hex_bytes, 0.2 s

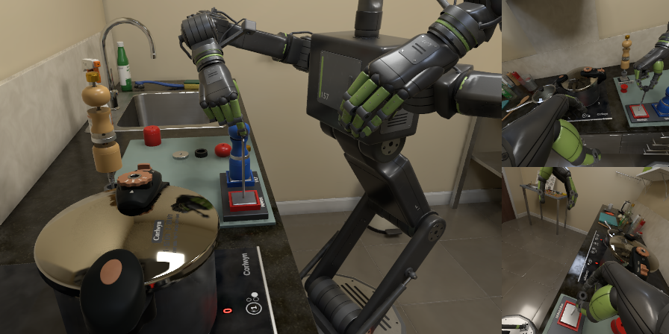R -20 277 749, 35 94 3, 6 1 -100, 7, tips 15 31 124, 16 62 125, 7 45 63, -10 43 56, -22 41 51. L 181 188 560, -17 92 34, 89 0 45, 70, tips 15 -4 124, 21 -89 125, 4 -89 125, -13 -90 122, -27 -92 108. Base. Camera 487, 0 44 90, 100 0 0

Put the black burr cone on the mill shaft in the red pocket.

7EA802836800800800FFF800800800800800800800800800800800800800800800800800800800800800432800800800800800800800800800800800800800800800800800800
